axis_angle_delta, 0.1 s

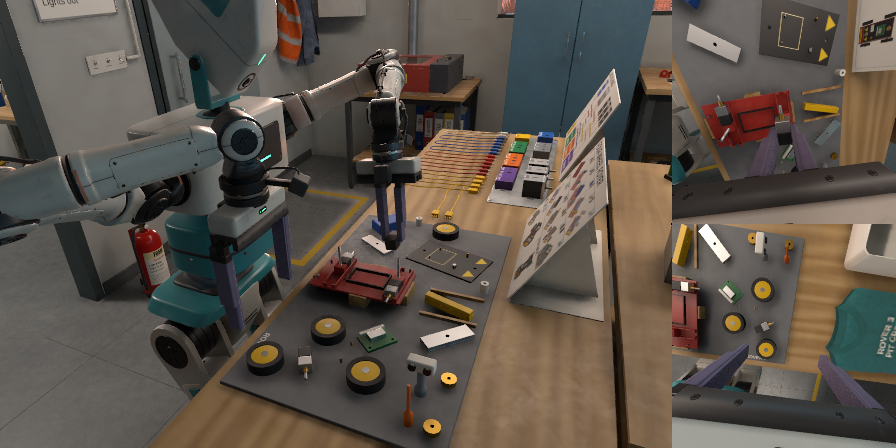R 340 -294 222, 0 0 -100, 0 -100 0, 128. L 429 73 157, 14 -18 -97, 99 0 14, 24. Base. Camera 732 -789 658, -41 79 -46, 90 43 -5

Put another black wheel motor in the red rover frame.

right position: 0.0 0.0 0.0; rotation: -0.76 0.65 0.01 0.1
left position: 1.4 1.8 -1.7; rotation: 0.00 -1.00 0.08 0.9; gripper: 0.0
base: 0.0 0.0 0.0
